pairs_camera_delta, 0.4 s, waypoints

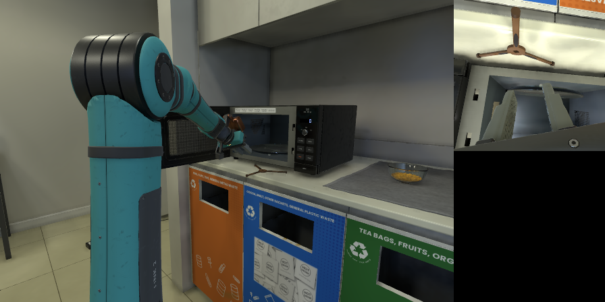R 77 1 1052, 60 44 67, -79 17 59, 34. Base. Camera 1187, -1 -98 -17

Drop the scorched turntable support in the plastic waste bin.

position x=+14 y=+37 z=-2 rotation rx=-1.4 ry=+6.3 rz=+14.1 | base forward=+0 left=+0 turn_left=+0.0
